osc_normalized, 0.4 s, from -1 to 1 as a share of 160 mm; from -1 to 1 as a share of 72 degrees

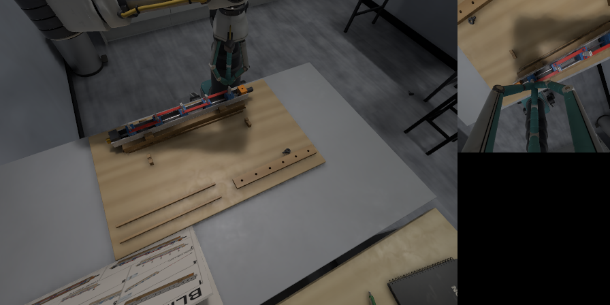R 393 -186 127, 0 0 -100, -84 -54 0, 0, tips 0 -4 200, 6 4 200, -4 4 200. Base. Camera 851 -419 607, -43 23 -87, 43 90 3

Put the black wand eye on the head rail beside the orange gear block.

[0.002, -0.003, 0.000, 0.000, 0.000, 0.000, 1.00, 0.000, 0.000, 0.000, 0.000, 0.000, 0.000, 0.000, 0.000, 0.000, 0.002, 0.000, 0.000]
